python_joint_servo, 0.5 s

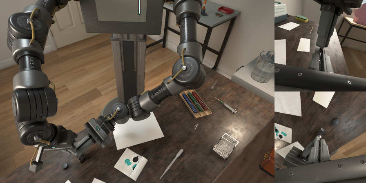R joints 88 0 -121 35 -71 38 -55, 631 -130 104, -19 17 -97, 6 -98 -19, 5. L joints 64 6 -120 75 30 -27 -102, 619 -119 77, 68 -69 -26, -71 -70 1, 7. Torso joints 733. Base. Camera 924 124 707, -70 -5 -71, -7 100 0
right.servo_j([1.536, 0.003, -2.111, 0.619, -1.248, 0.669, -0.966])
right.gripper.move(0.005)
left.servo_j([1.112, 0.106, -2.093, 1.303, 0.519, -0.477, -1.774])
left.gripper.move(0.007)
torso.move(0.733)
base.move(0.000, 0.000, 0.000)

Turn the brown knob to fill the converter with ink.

right.servo_j([1.529, 0.011, -2.074, 0.621, -1.264, 0.631, 0.106])
right.gripper.move(0.006)
left.servo_j([1.110, 0.105, -2.096, 1.301, 0.522, -0.474, -1.776])
left.gripper.move(0.000)
torso.move(0.734)
